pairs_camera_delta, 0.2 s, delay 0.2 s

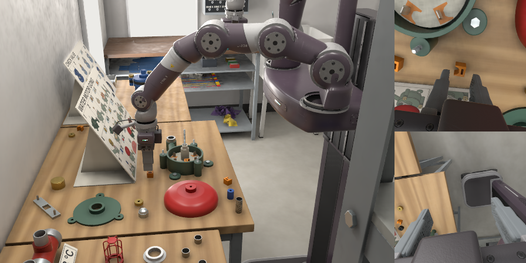R 141 -321 1562, 0 90 44, 99 -7 13, 94. L -156 102 1267, 0 91 42, 4 42 -90, 34. Base. Camera 1545, -1 -90 -43

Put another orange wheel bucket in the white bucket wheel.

R: position x=+0 y=+0 z=+0 rotation rx=+0.0 ry=+0.0 rz=-0.1 | L: position x=-1 y=+24 z=+12 rotation rx=+0.0 ry=-0.2 rz=-0.2 | base forward=+0 left=+0 turn_left=+0.0
